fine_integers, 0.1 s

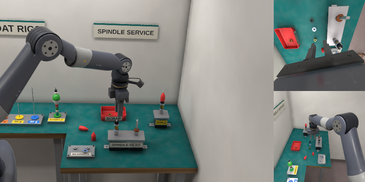R 613 143 137, -1 0 -100, -4 -100 0, 28. Base. Camera 186 -1042 921, 34 81 -48, 93 -36 6
61296,14265,13742,31401,-695,-81,2759,0,0,0

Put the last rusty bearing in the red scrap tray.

63609,10361,16356,31385,-706,-118,3152,-14,-3,2
